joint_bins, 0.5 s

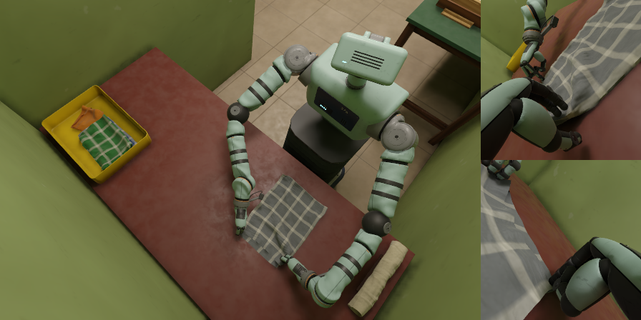R joints 74 25 -74 66 30 -26 62, 659 51 10, 32 25 -91, 72 56 41, 0, tips 18 37 68, 15 39 104, 5 37 62. L joints 62 41 -25 43 129 -105 -55, 610 273 30, 1 -15 -99, -5 99 -15, 34, tips 12 -16 105, 18 -63 105, 3 -63 106. Torso joints 194. Base. Camera 806 182 1178, -29 -28 -91, -72 69 1

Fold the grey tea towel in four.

128 127 128 127 128 129 128 0 128 128 128 127 130 129 128 128 128 131 145 115 156 127 130 157 108 128 128 128 128 128 128 128 128 128 129 128 128 128
